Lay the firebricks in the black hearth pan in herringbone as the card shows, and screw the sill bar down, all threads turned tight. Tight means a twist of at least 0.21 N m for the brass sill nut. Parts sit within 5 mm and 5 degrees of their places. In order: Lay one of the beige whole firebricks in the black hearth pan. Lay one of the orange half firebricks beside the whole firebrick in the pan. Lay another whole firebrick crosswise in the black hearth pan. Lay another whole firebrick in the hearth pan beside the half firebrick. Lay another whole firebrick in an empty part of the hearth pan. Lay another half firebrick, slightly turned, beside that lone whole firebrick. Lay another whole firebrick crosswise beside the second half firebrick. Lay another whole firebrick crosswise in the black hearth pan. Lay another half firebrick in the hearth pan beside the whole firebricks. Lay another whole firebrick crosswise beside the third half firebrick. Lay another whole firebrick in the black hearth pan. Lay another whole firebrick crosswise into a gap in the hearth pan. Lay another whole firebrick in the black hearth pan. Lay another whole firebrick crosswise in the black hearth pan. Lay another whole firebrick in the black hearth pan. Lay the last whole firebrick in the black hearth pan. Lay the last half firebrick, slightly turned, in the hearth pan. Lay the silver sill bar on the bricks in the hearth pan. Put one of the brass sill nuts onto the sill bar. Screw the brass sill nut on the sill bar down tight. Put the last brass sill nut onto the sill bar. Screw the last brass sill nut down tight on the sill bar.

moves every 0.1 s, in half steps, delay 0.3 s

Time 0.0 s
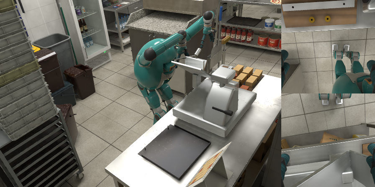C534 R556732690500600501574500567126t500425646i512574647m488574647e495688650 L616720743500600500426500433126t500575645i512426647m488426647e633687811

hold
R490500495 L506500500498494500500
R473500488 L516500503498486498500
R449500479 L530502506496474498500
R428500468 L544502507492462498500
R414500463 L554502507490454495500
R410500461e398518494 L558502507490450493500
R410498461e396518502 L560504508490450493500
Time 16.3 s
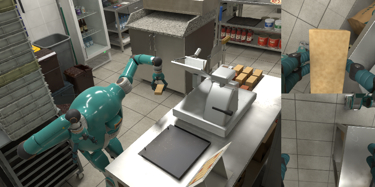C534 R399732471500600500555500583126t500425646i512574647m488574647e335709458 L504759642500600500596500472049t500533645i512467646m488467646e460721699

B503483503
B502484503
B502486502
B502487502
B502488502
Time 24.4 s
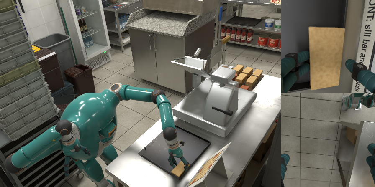C534 R393732455500600500554500584126t500425646i512574647m488574647e330709441 L523789480519596482570474433060t500538645i512461646m488461646e501721564

L500498500t500501500m500502500
L500482502
L499464510500498500500
L491452542500496502500m500502500
L483450575502496506500t500502500i500499500m500499500
L480454599504496508500i500497500
L477462613504494508500m500498500
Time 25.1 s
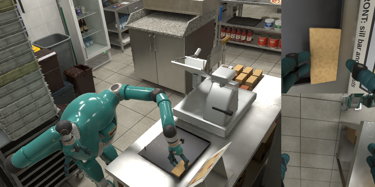C534 R393732455500600501554500584126t500425646i512574647m488574647e330709441 L522782484519597482571474435059t500538645i512463646m488463646e503717569

L475466619504494508500
L475470619506494508500
L475478621506494508500
L475482623503494510500e495482616
L475486623503494510500e487486617
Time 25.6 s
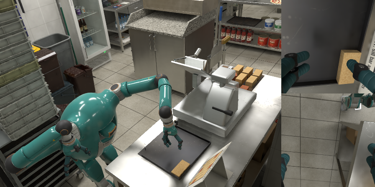C534 R393732455500600501554500584126t500425646i512574647m488574647e330709441 L516771514514598485576480438062t500540645i512461646m488461646e509708598

L475490623504494508500e479494613
L475496623506494508500e471498614
L475500623504494508500
L474502625504494508500
L472506625503494510500
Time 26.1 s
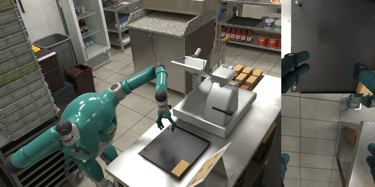C534 R393732455500600501554500584126t500425646i512574647m488574647e330709441 L509768548507599488581487442062t500540645i512461646m488461646e505705630

L475508623504496508500
L475512623504496508500
L475516621504494508500
L475518621504494508500
L475518617502496506500e389528577
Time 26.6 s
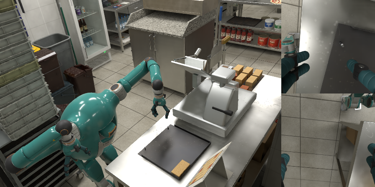C534 R393732455500600501554500584126t500425646i512574647m488574647e330709441 L502769582501599490584494446062t500540645i512461646m488461646e486709661

L478518607502496506500e394530564
L483516583
L489510555502498504500
L494506528
hold
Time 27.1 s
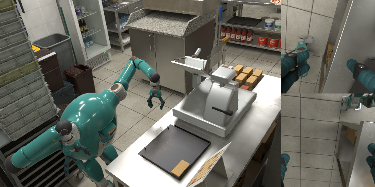C534 R393732455500600500554500584126t500425646i512574647m488574647e330709441 L495774611496599490586498450062t500540645i512461646m488461646e458715680

hold
hold
hold
hold
B500502500
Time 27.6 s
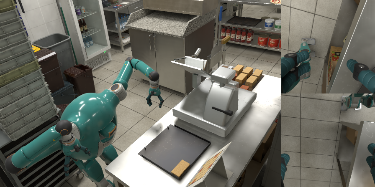C534 R393732455500600500554500584126t500425646i512574647m488574647e330709441 L495774615495599491587500450062t500540645i512461646m488461646e455716682

B500504500
B500507500
B499511500
B499514500
B499516500
B499519500
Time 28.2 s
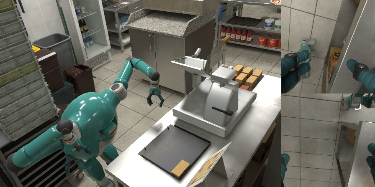C534 R395732457500600501554500584126t500425646i512574647m488574647e331709443 L496774617495599491587500450062t500540645i512461646m488461646e456716684

B499521500
B499524499
L500500502 B498526499
B498528500
B498530500
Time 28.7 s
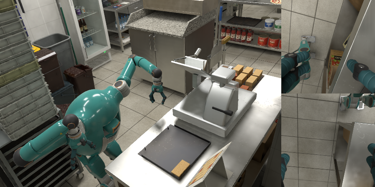C534 R400732467500600501554500584126t500425646i512574647m488574647e336709453 L501774627495599491587500450062t500540645i512461646m488461646e462716694

B498532500
B498534500
B498536500
B498537499
B498537499
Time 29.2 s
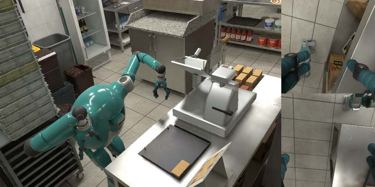C534 R408732482500600501554500584126t500425646i512574647m488574647e345709468 L510774642495599491587500450062t500540645i512461646m488461646e470716709

B498537500
B498538500
B498539499
B498539499
B498539500
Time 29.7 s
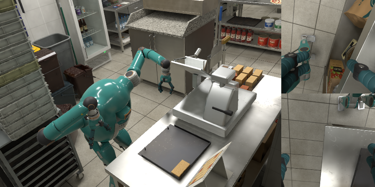C534 R418732500500600501554500584126t500425646i512574647m488574647e355709486 L520774660495599491587500450062t500540645i512461646m488461646e480716727

B498538500
B498537500
B498536500
B498536499
B498534499
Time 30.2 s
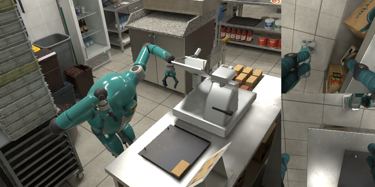C534 R429732519500600500554500584126t500425646i512574647m488574647e365709505 L530774678495599491586500450062t500540645i512461646m488461646e491716745

B498532500
B498531500
B498529500
B498526500
B499524500
